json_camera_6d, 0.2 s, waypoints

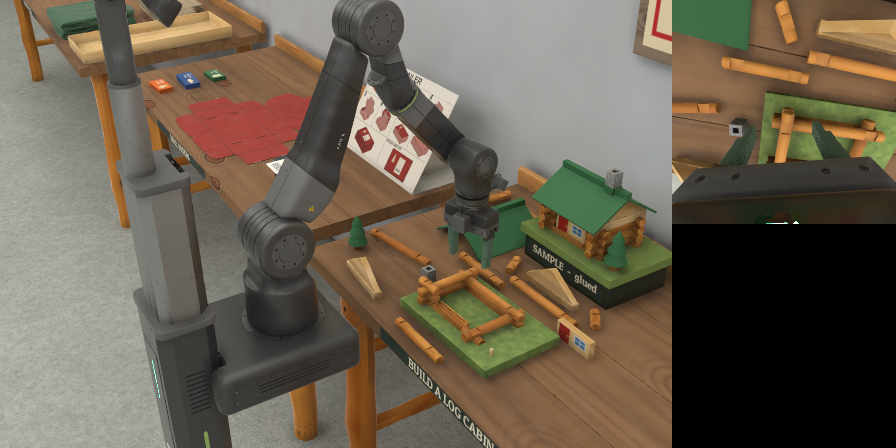R 287 67 1732, 4 87 50, 69 33 -64, 76. Base. Camera 1036, -4 -86 -50
{"arm": {"position": [0.287, 0.067, 1.732], "rotation": [0.719, -0.374, 0.586, 0.694, 0.333, -0.638], "gripper": 0.076}, "base": [0.000, 0.000, 0.000]}

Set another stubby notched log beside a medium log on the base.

{"arm": {"position": [0.334, 0.063, 1.764], "rotation": [0.629, -0.411, 0.660, 0.777, 0.285, -0.562], "gripper": 0.076}, "base": [0.000, 0.000, 0.000]}
